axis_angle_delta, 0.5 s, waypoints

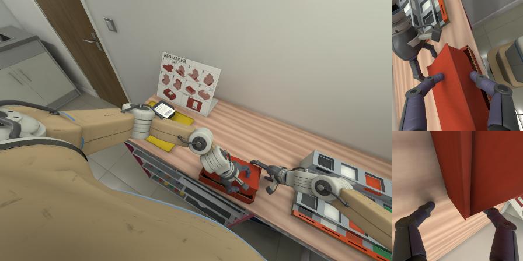R 476 -82 927, 33 46 -83, 8 86 50, 90, tips 0 -54 146, 0 53 146. L 344 -20 1003, 26 -49 -83, -89 22 -41, 51, tips 0 33 145, 0 -34 146. Base. Head 31 53. Camera 79 37 1615, 52 31 -80, 51 -86 0

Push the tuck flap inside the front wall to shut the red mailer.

right position: 0.1 0.1 0.0; rotation: -0.25 -0.95 0.17 0.7; gripper: 8.9; thumb: 0.0 0.0 0.0; index: 0.0 0.0 0.0
left position: -0.4 0.0 -1.2; rotation: 0.15 -0.98 -0.12 1.3; gripper: 3.6; thumb: 0.0 -0.2 0.0; index: 0.0 0.3 0.0
base: 0.0 0.0 0.0
